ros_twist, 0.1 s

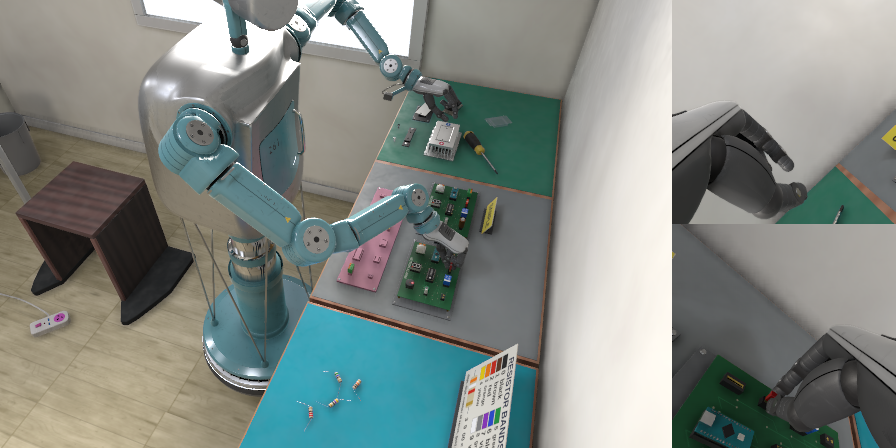R 587 -27 22, 11 -2 -99, 98 -16 11, 0, tips 14 42 123, 17 53 126, 7 45 63. L 481 411 162, 59 -11 -80, -78 14 -60, 7, tips 15 -31 124, 15 -63 125, 6 -44 74. Base. Camera 594 -904 1020, -23 66 -72, 94 33 0

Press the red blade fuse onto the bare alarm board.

right_twist: {linear: {x: -0.001, y: -0.003, z: 0.000}, angular: {x: 0.00, y: 0.03, z: -0.04}}
right_gripper: {position: 0.000}
right_thumb: {thumb_x: 0.007, thumb_y: 0.014, thumb_z: -0.015}
right_index: {index_x: 0.002, index_y: -0.019, index_z: -0.023}
right_middle: {middle_x: 0.000, middle_y: 0.000, middle_z: 0.000}
left_twist: {linear: {x: 0.000, y: 0.000, z: 0.000}, angular: {x: 0.00, y: 0.00, z: 0.00}}
left_gripper: {position: 0.007}
left_thumb: {thumb_x: 0.000, thumb_y: 0.000, thumb_z: 0.000}
left_index: {index_x: 0.000, index_y: 0.000, index_z: 0.000}
left_middle: {middle_x: 0.000, middle_y: 0.000, middle_z: 0.000}
cmd_vel: {linear: {x: 0.000, y: 0.000}, angular: {z: 0.00}}
